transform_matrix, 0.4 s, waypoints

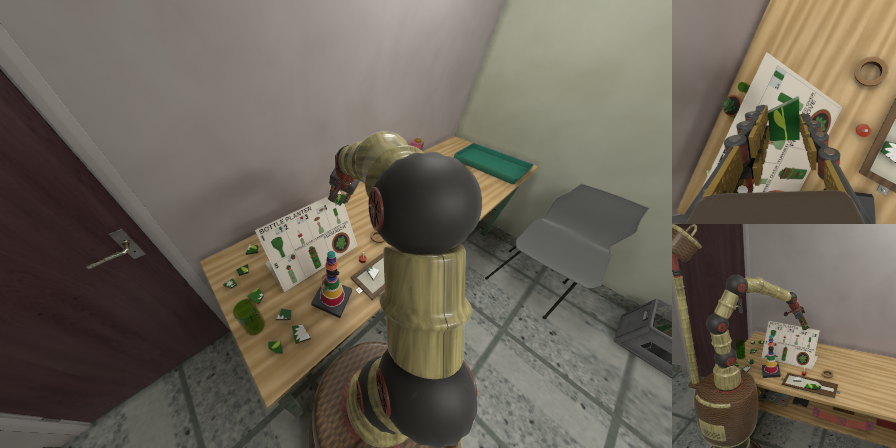R 569 -332 341, 44 -26 -86, -84 -44 -30, 36. Base. Camera 38 136 891, 54 -46 -70, -64 -77 0
matrix: 0.302 -0.844 0.442 0.569 -0.857 -0.444 -0.261 -0.332 0.417 -0.300 -0.858 0.341; gripper: 0.036
base: 0.000 0.000 0.000

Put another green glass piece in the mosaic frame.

matrix: 0.130 -0.923 0.363 0.471 -0.897 -0.266 -0.353 -0.436 0.422 -0.280 -0.862 0.325; gripper: 0.031
